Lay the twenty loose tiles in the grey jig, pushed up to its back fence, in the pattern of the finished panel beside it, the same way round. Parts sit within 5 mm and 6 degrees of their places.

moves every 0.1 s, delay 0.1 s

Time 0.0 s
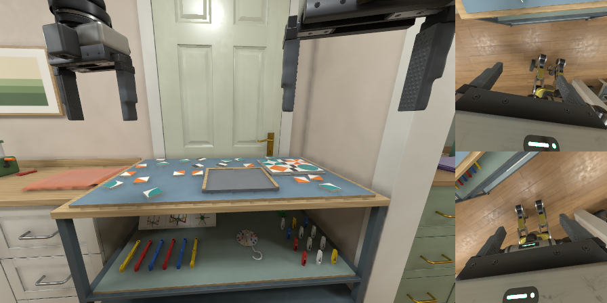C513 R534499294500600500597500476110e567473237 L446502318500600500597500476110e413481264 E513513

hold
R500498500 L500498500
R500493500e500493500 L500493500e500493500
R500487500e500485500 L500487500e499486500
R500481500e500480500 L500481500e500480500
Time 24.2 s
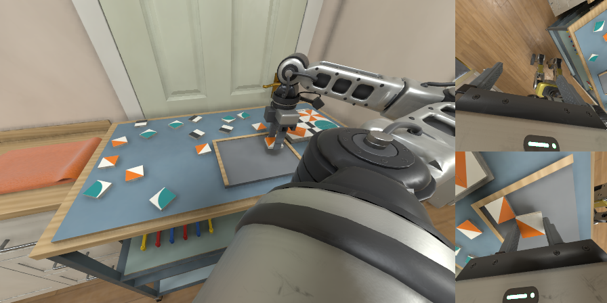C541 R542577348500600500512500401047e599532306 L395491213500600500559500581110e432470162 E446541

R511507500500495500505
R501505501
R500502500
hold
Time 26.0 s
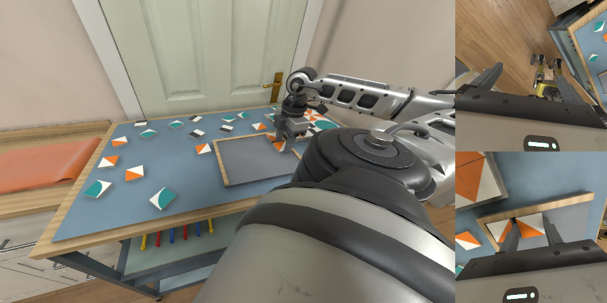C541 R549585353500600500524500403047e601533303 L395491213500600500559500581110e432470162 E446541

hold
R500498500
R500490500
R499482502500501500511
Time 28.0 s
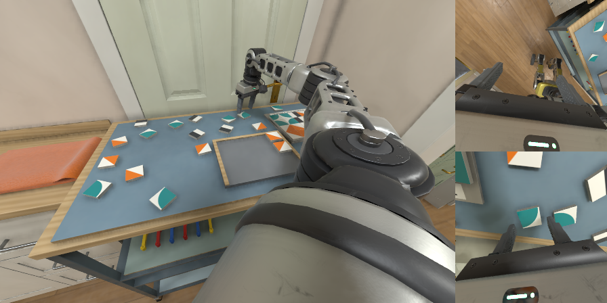C541 R521581417489599513423500436063e558533345 L395491213500600500559500581110e432470162 E446541

hold
hold
hold
R500508501
R499515502
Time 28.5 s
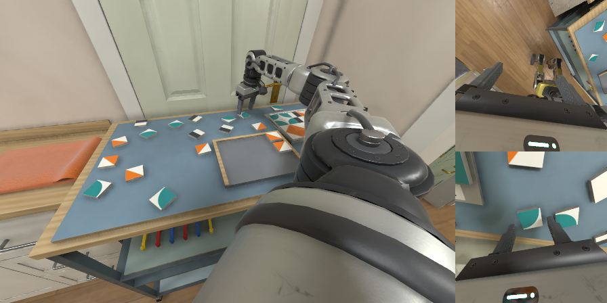C541 R521582417489598514423500436063e559533344 L395491213500600500559500581110e432470162 E446541

R499515502
R499511500
R500506500500500501500
R501502500500500501479
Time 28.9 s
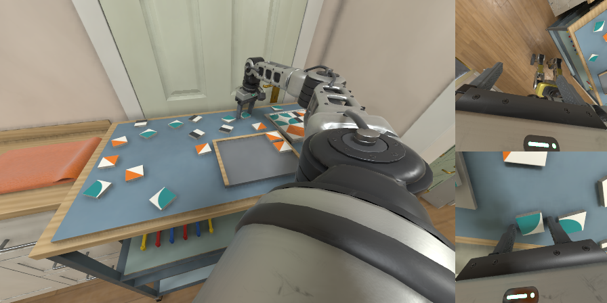C541 R521588417489598514423500436063e558534345 L395491213500600500559500581110e432470162 E446541

hold
hold
hold
R499498500500500500490
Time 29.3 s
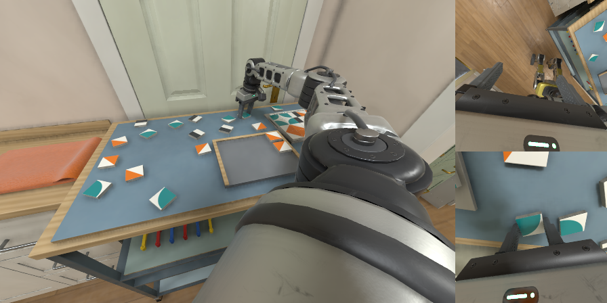C541 R521588417488598514423500436047e559534345 L395491213500600500559500581110e432470162 E446541

R500489500
R501478498
R504474489500496500500
R509477477500491500500
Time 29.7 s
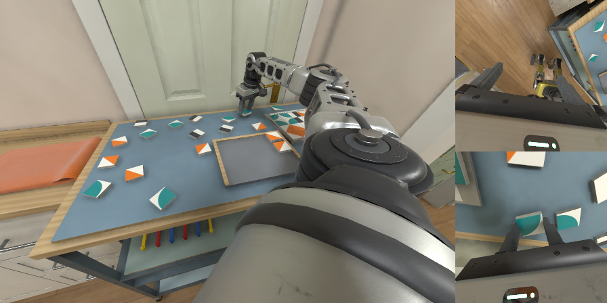C541 R521582416488598514423500436047e559534344 L395491213500600500559500581110e432470162 E446541

R516485461500484500500
R520492448499479500500
R522497442499477500500e548498466
R522500442499477500500e543501464
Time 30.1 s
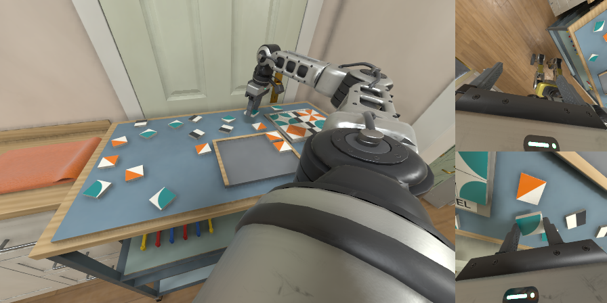C541 R528576398486598511442501419047e575531336 L395491213500600500559500581110e432470162 E446541

R522501442499476500500e539502462
R522501441499476500500e535502459
R523501441499476500500e531503456
R523501441499476500500e527505454
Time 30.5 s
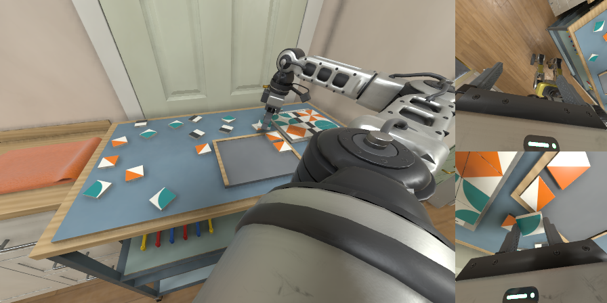C541 R538577373483598506473501404047e592532319 L395491213500600500559500581110e432470162 E446541

R522500441499477500500e524505451
R522500441499477499500e520506450
R521501445499477500500e515507451
R519503451499480500500e510506454
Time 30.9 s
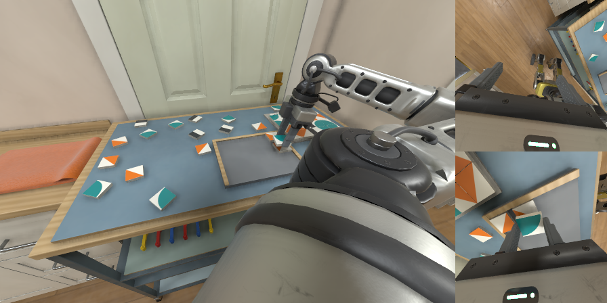C541 R547577348483599500508501400047e603534297 L395491213500600500559500581110e432470162 E446541

R512505468499487500500e505504469
R505508486499494500505
hold
R501503500
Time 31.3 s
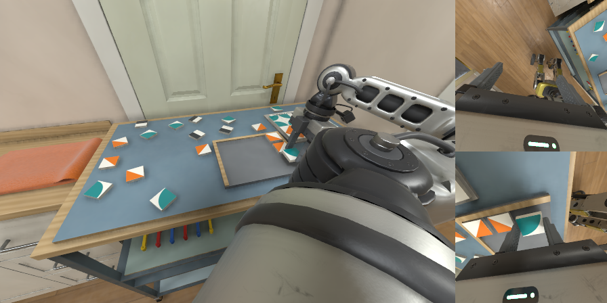C541 R552580337483598496524500403047e606537283 L395492213500600500559500581110e432471161 E446541

hold
R500500500
hold
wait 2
R500506501
